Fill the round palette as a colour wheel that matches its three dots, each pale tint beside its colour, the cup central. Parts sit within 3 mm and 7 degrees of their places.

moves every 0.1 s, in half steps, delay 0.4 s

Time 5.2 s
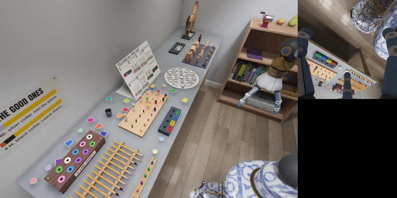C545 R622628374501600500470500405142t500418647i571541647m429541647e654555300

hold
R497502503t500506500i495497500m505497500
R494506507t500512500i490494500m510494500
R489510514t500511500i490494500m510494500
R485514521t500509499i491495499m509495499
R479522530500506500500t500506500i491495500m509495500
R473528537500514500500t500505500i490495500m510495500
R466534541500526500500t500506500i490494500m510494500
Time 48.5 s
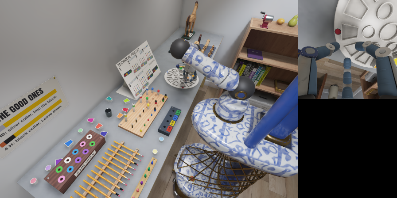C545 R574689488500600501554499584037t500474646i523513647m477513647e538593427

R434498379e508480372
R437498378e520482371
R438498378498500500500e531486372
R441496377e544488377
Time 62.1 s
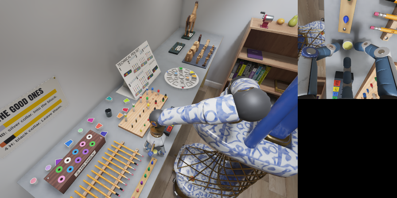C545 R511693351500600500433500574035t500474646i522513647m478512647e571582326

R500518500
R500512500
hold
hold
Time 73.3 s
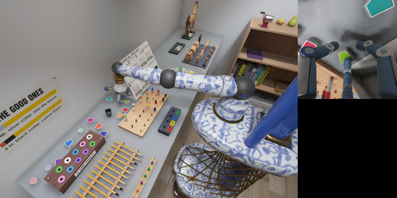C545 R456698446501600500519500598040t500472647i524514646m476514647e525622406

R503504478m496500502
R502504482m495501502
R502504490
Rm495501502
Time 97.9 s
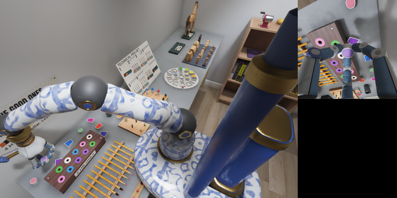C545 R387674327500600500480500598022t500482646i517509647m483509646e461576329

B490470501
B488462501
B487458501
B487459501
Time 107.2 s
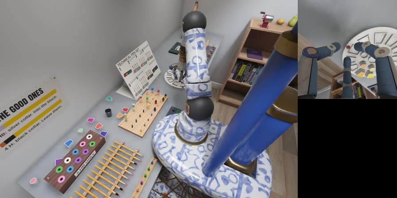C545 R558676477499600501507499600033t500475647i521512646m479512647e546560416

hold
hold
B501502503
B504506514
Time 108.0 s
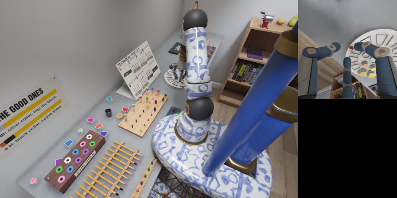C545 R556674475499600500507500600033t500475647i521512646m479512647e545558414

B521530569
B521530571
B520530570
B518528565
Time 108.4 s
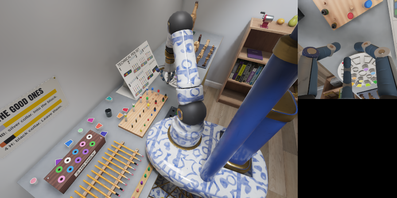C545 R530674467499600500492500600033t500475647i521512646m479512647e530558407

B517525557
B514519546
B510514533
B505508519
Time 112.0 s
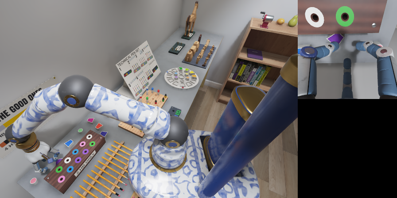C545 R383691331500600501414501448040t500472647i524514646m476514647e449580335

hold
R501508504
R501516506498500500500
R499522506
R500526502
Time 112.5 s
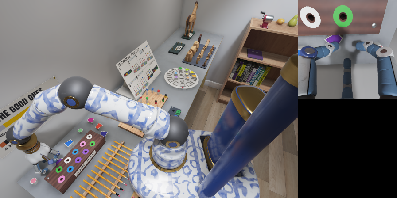C545 R382692330500600501414500449040t500472647i524514646m476514647e448581335

R502522500
R500514500
R493506503
R485504505
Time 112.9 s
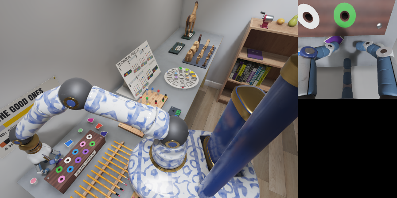C545 R382696331500600500414500449040t500472647i524514646m476514647e447583336

R476504507
R471504510t500499500
R469504509
R471504510t500498501
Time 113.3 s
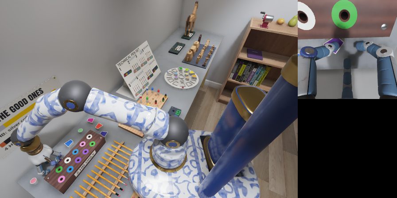C545 R382699332500600500414500449040t500473646i524514646m476514647e446586336

R478502507
R482502506
hold
hold
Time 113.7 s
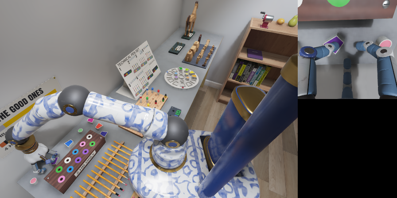C545 R376699333501600500414500449040t500473646i524514646m476514647e444591336

hold
hold
hold
hold
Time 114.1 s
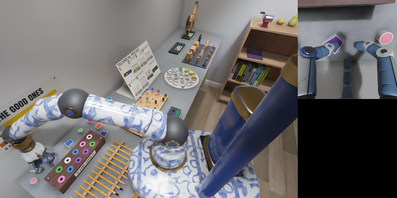C545 R373699334500600500414500449040t500472647i524514646m476514647e442595337

hold
Rt500498501
hold
Rt500499500m501500500
R500496500t500504499i496497499m505497498
R500490502500502502500t500507498i492495497m509495497
R503486505500514502500i492495497m508495497
R509488506500532500500t500505499i494496498m506496498
R514492510500552498500t500496501i505503502m495503502
R517496514500568500500t500495502i506504503m493504503
R521500515498574500500
R521502515498570500500
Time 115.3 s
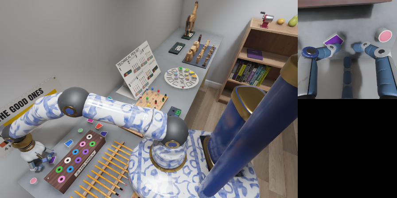C545 R373697335500600500412500453026t500478645i518510644m483510644e443593337

R516510512500554498500
R510516509500536498500
R505520503500518500500
R502520500
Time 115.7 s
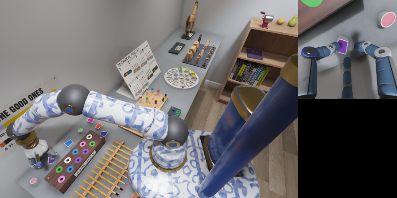C545 R376696338499600500400499498034t500474646i522513646m478512646e445588335

R500516500
R498508500
R500502500
hold
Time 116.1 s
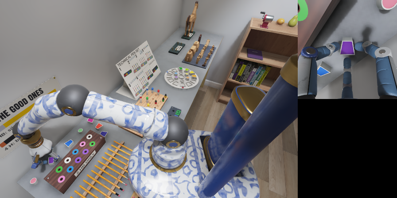C545 R379699339500600500404500528036t500474647i522513647m477513647e445588334

hold
Rt500501500m501500500
Rt500505500i496497500m505497500
hold
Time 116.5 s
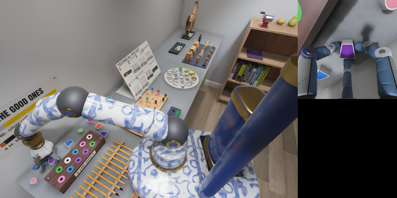C545 R379702339500600500404500528036t500474647i522513647m477513647e444590334

Rt500505500i496497500m505497500
Rt500501499i498499499m502499499
Rt500504498i494497497m506497497
Rt500507497i491495496m509495496
R500492500m508495496
R500478500
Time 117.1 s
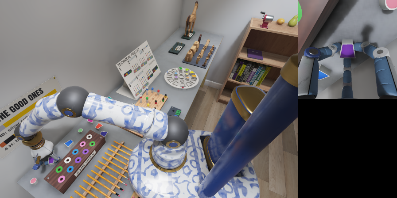C545 R379701339500600500404500528029t500478647i520511647m481511647e444590334

R508456500
R523436499
R537422499
R548416497
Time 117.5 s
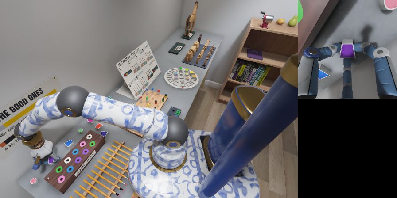C545 R379700339500600500404500528027t500478646i519511646m482510646e444589334

R546428497
R536448496
R521464499
R508472500
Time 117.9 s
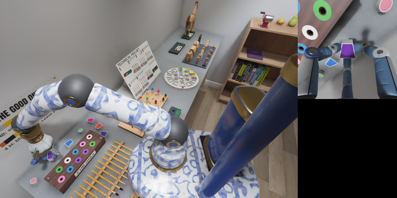C545 R385686339499600500404499528027t500478646i519511646m482510646e450578334

R502482500
hold
hold
hold
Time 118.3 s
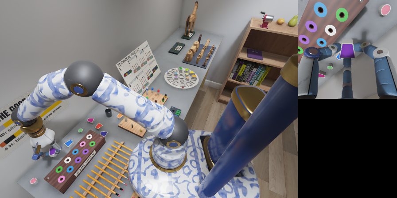C545 R391675339499600500404499528027t500478646i519511646m482510646e458567333

B499499496
B497496485
Ri493494496m507496497 B494493470
B490490456
B487488445
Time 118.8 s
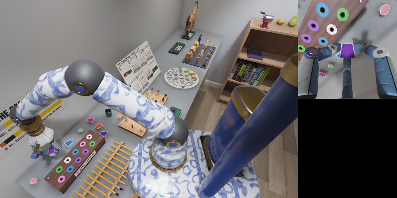C545 R391674339500600500404500528027t500478646i519511646m482510646e459566333

R502498500 B486486436
B485484430
B485484429
B485485431
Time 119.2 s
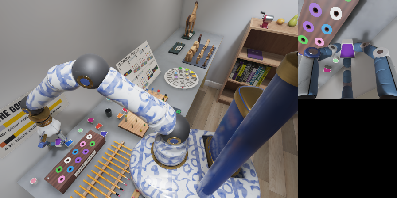C545 R395674353500600500407500536027t500478646i519511646m482510646e462566342

B486486437
B488487444
B490489454
B493493468
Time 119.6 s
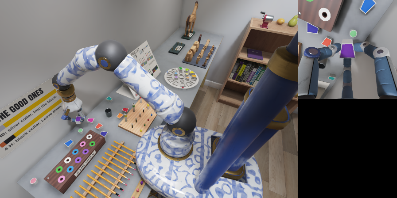C545 R410674389500600500416500554027t500478646i519511646m482510646e473566364

B496496484
hold
hold
hold
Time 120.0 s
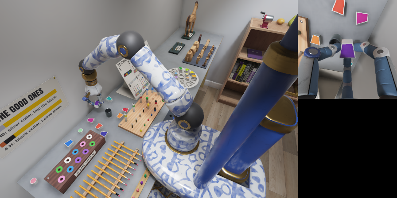C545 R428674416500600500427500568027t500478646i519511646m482510646e486566380

hold
hold
R500482500
R505462503500498500500
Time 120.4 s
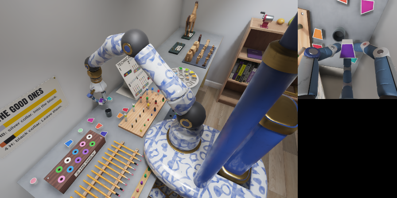C545 R431674419500600500429500570027t500478646i519511646m482510646e488566382

R529448517500492500500
R556448534500486500500
R584472553500472500500
R604498566500458500500
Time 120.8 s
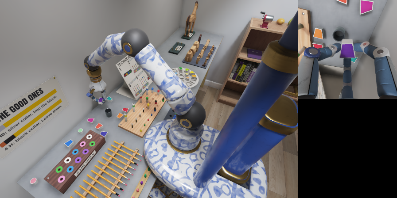C545 R431671419500600500428500570027t500478646i519510646m482510646e489565382

R612514574500448498500
R613518576500440498500
R611518578500434500500
R611518580502430500500
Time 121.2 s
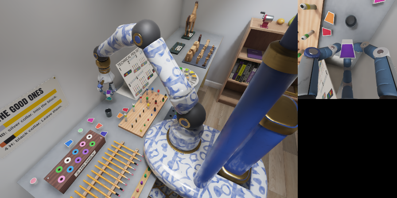C545 R445663428499600500418499557027t500478646i519510646m482510646e498558383

R607518579502430499500t500507497i493495497m506495497
R607518579502430499500
R608518581502430499500
R608520583502432499500
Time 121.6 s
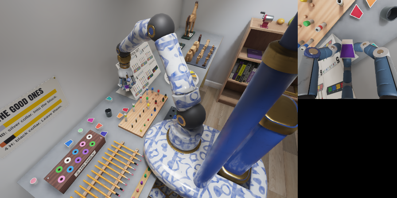C545 R470667445499600499401499514027t500478646i519510646m482510646e511556393

R604520582502432500500
R604520582500430500500
R605522585502430499500
R603522584502430499500
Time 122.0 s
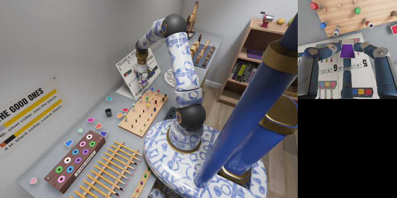C545 R494671463500600500408500462027t500478646i519511646m482510646e524560404

R603522584502432499500
R603522586504438499500
R598522581504446501500
R589524575502454500500
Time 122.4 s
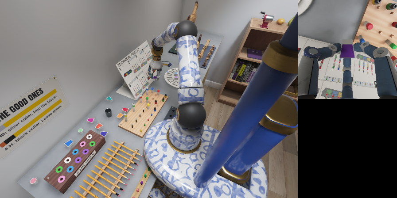C545 R517676481500600499439499421027t500478646i519511646m482510646e538569415

R570532560502468499500
R549538545502482499500
R525536524502492499500
R508530508
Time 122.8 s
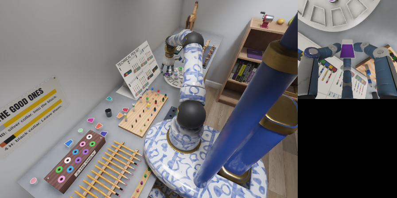C545 R539681499499600499480499402027t500478646i519511646m482510646e551584425

R500516502
hold
hold
hold
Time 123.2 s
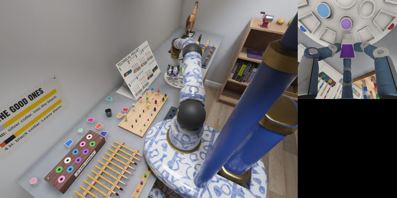C545 R549689507500600500492500400027t500478646i519511646m482510646e555600430

hold
hold
R498498500
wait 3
R496502499500498500500
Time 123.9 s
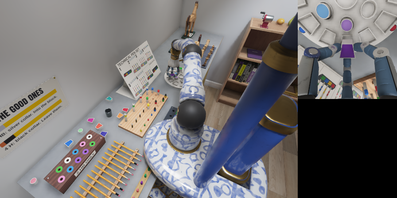C545 R548690507500600500492500400027t500478646i519511646m482510646e554601430

R495506497500496500500
R495512497500496500500
R495514497500496500500
R496518499
R498520500
R500522500
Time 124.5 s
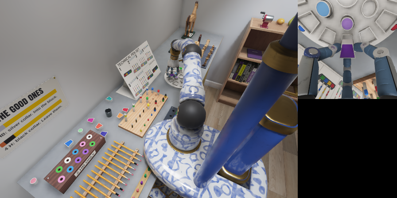C545 R548691507500600500493500400027t500478646i519511646m482510646e554601430

R500520500
R500516500
R500512500
R500510500
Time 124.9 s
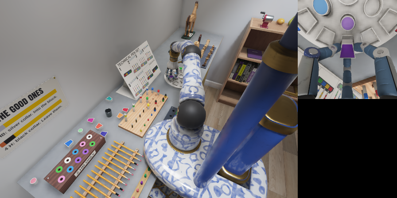C545 R547695507500600500495500400027t500478646i519511646m482510646e554603431

hold
R500502500
hold
hold
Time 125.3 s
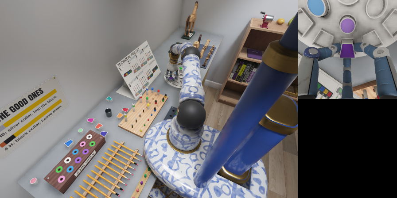C545 R547698507500600500495500400027t500478646i519511646m482510646e554605431

Rt500504499i497497499m503498499
Rt500499500i499500500m501500500
Ri501500500m499500500
Rt500499500i502501500m499501500
Rt500498500i502501500m498501500
